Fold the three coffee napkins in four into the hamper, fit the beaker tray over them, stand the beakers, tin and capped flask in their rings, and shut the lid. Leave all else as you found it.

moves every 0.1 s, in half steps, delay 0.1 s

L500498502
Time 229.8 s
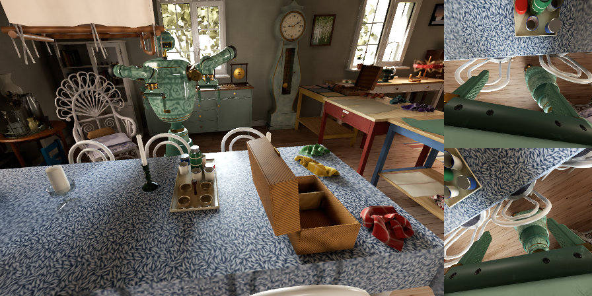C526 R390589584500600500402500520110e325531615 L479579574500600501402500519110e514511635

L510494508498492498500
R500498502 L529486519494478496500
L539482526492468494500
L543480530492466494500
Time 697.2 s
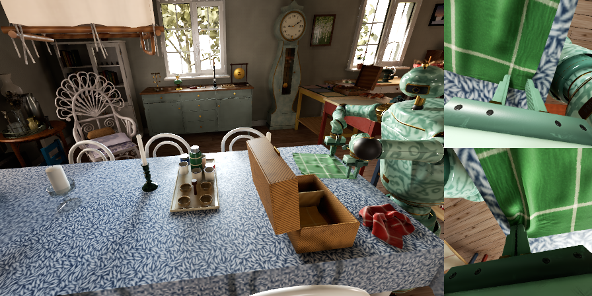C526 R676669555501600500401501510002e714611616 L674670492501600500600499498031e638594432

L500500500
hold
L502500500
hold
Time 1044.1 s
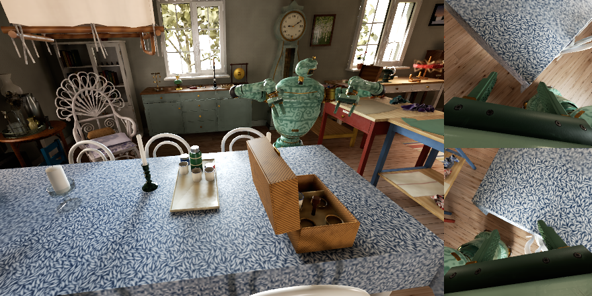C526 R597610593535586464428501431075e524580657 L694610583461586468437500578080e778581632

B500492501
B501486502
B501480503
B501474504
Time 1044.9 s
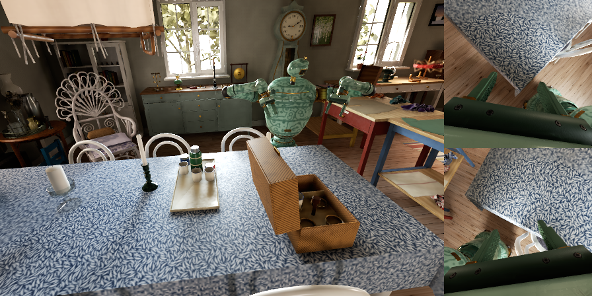C526 R581609593536586465429501429075e509580656 L679610585461586468436500577080e763581635

B503449508
B503445509
B503441510
B503438510
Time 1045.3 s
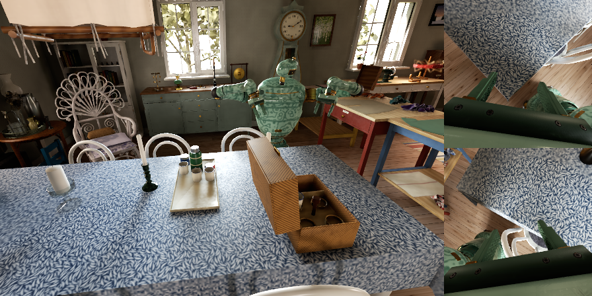C526 R559610592537586466432501427075e483580652 L657610587462586466433500575080e738581640

B503436510
B504433511
B504431512
B504430512
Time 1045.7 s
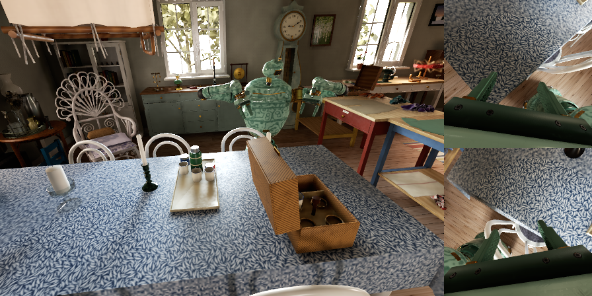C526 R538609590538586467434501425075e463580649 L635610588463586465431500573080e718581643

B504429511
B504429511
B504429512
B504429512
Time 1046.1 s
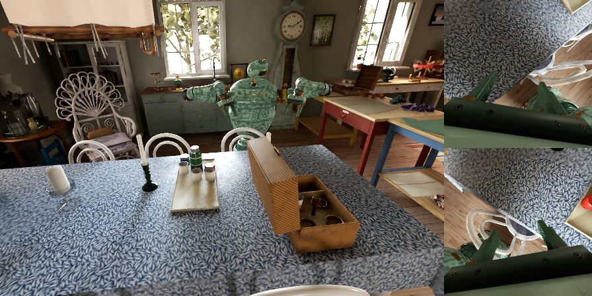C526 R511610587539586468436501423075e435580643 L609610588465586464429500570080e690581646

B503430512
B503431511
B504433511
B504436511
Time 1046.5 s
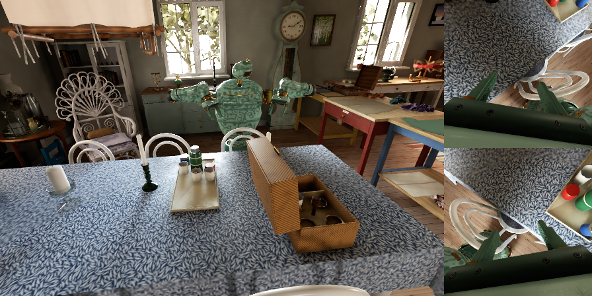C526 R483609583540586470439501420075e400580635 L580609588466586463426500567080e656581650

B503439510
B503442509
B503446509
B502450508
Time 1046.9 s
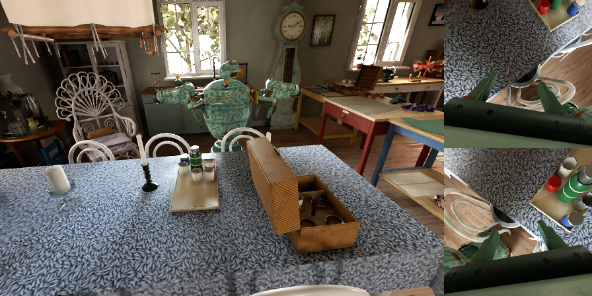C526 R464609580541586471442501419075e383580631 L561609587467586462424500565080e637581650

B502454507
B502459507
B502464506
B502469505
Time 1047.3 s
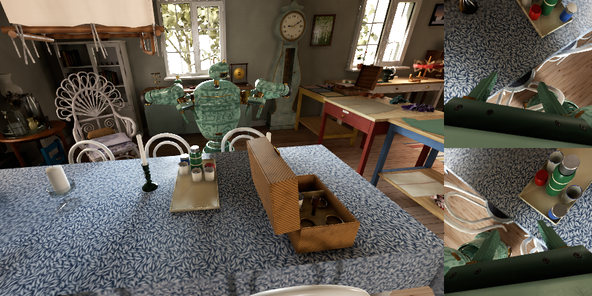C526 R447610577542586472443501418075e365580625 L544609586468586461423500564080e619581651

B501475504
B501481503
B501486502
B500492502
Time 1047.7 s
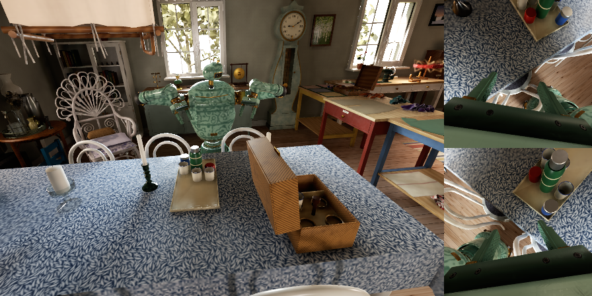C526 R439609575542586472444501417075e355580622 L536609585468586461422500563080e608581651

hold
hold
hold
hold
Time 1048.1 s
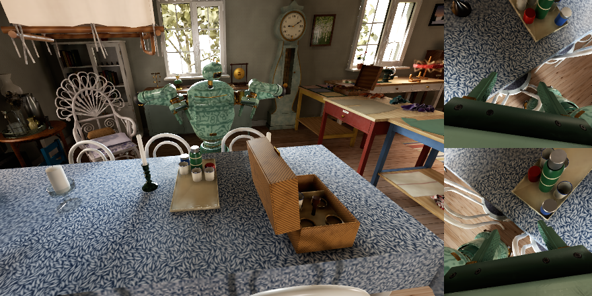C526 R438609575542586472444501417075e353580622 L535610585468586461422500563080e607581651

hold
hold
hold
B502495499
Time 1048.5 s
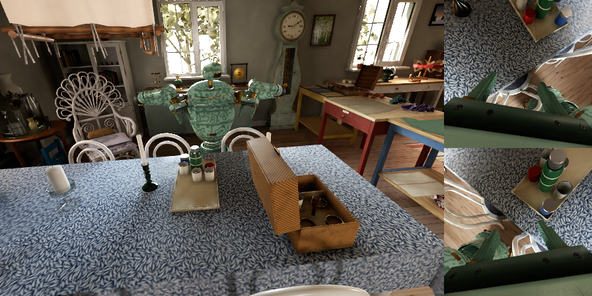C526 R438610575542586473444501417075e353580622 L535610585468586461422500563080e607581651

B506486498
B510475496
B514465494
B517456493
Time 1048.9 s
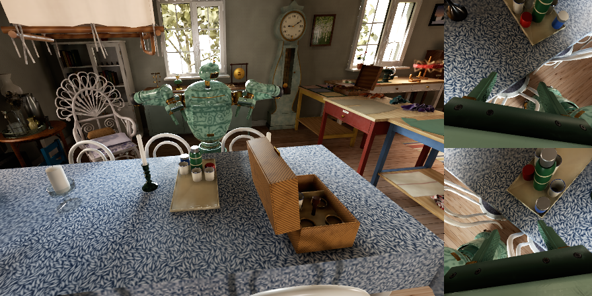C526 R428609570542587472443500418075e342580618 L525610580468586461423500564080e597581645

B519449492
B521445491
B522445491
B521446492
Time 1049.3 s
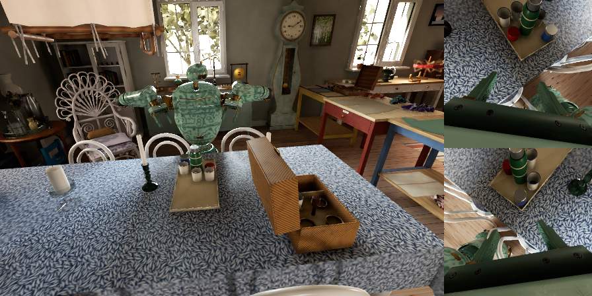C526 R405609561541586471442501419075e325580612 L503609569467586462424500565080e579581634

B519450492
B517457493
B513466494
B509476496
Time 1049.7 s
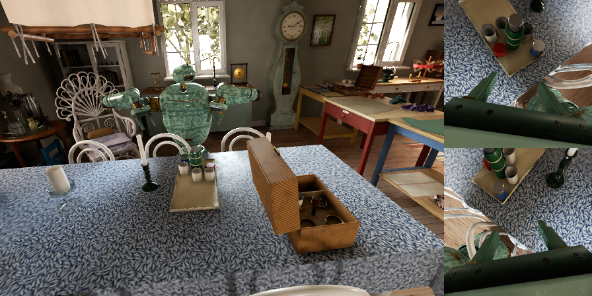C526 R383610553541586470440501420075e303580605 L480609558466586463426500567080e558581621

B505488498
hold
hold
hold
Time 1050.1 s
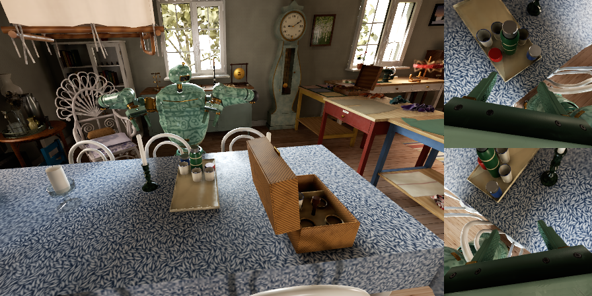C526 R378609551540586470439501420075e296580603 L476610556466586463426500567080e551581617

hold
R529512481500496500500 L513508467500504500496
R560524459500490500500 L525516433500508500500
R574532449500488500500 L532522414500508500500
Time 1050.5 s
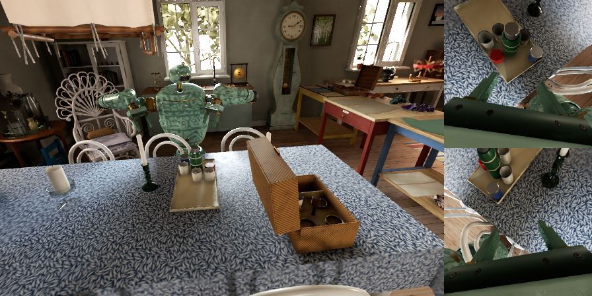C526 R384612547541587472442501418075e300580597 L478611549465586464428500570076e550583615

R572530451500490500500 L530520417500508500500
R570526455498490500500 L528516421500508500500
R570528453498488500500 L528518421498508500500
R572528451498488500500 L530520417498508500500
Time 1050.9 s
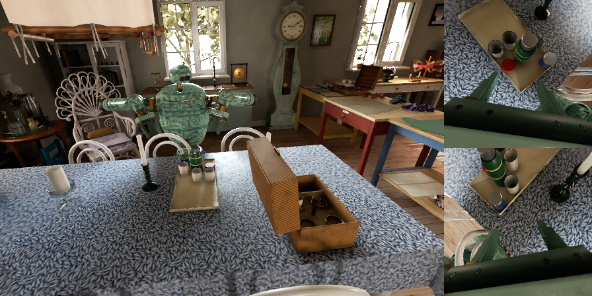C526 R399619536543587475449501414075e313581584 L484616531463587467433499574076e546586607

R570530453498490500500 L528522419498508500500
R568532459498492498500 L515534429498508498500
R564538463498492498500 L499548440498506498500
R562540465498492500500 L491554444498506500500e468520461
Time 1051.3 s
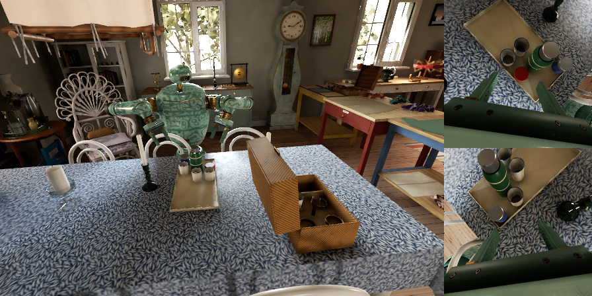C526 R412625527544587478455500411075e324584576 L488622517461587469437500578076e541588600

R565542467500492500500e565520471 L491556444498508500500
R565540467500492498500 L493556444500508500500
R561540467498494498500 L492554446500506500500
R547544476 L484552461
